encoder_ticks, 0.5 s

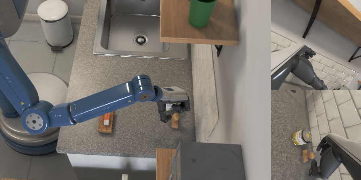R joints 38 37 -21 86 42 -65 -36, 897 -431 81, 31 -34 -89, 74 67 0, 28, tips 24 32 154, 23 101 157, 9 61 105, -14 57 94, -30 56 84. L joints 43 34 -37 119 23 -48 99, 798 23 386, 39 -86 -32, -92 -32 -24, 136, tips 21 15 175, 30 -148 177, 6 -149 178, -18 -150 173, -40 -147 146. Torso joints 480. Camera 726 -1107 1327, -1 54 -84, 100 5 2
2476,2471,1806,3023,2524,1307,1634,28,24,32,154,23,101,157,9,61,105,-14,57,94,-30,56,84,2533,2434,1632,3403,2311,1499,3171,136,21,15,175,30,-148,177,6,-149,178,-18,-150,173,-40,-147,146,480

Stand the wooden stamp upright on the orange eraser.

2466,2465,1800,2992,2545,1344,1590,27,24,33,154,23,100,157,9,62,105,-14,58,94,-31,57,83,2533,2434,1632,3403,2311,1499,3171,136,21,15,175,30,-148,177,6,-149,178,-18,-150,173,-40,-147,146,480
